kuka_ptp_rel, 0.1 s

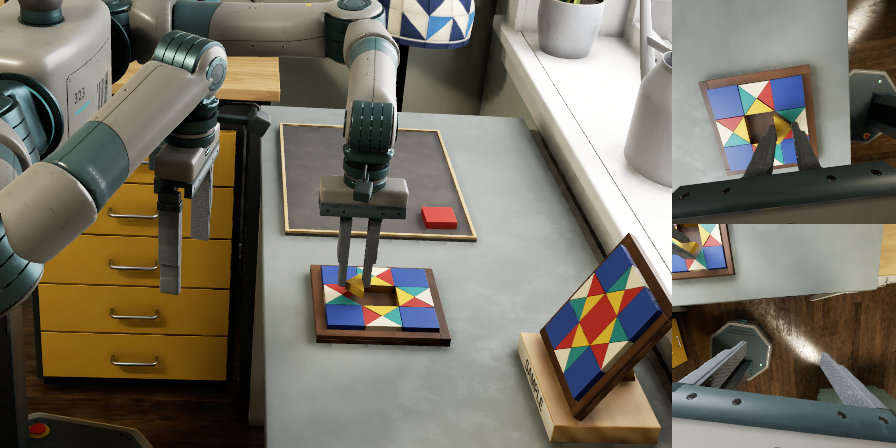R joints 108 69 -73 132 -61 110 -111, 380 -352 227, 0 0 -100, 0 -100 0, 128. L joints 97 8 -96 92 97 -85 6, 572 -61 54, 0 0 -100, -98 -22 0, 27. Torso joints 636. Camera 707 -1547 967, -10 87 -48, 98 16 8

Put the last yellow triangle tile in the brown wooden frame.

L: PTP_REL {A1 -0.23, A2 0.01, A3 -0.14, A4 -0.11, A5 -0.23, A6 0.16, A7 -0.12}
L: GRIP(21.6)
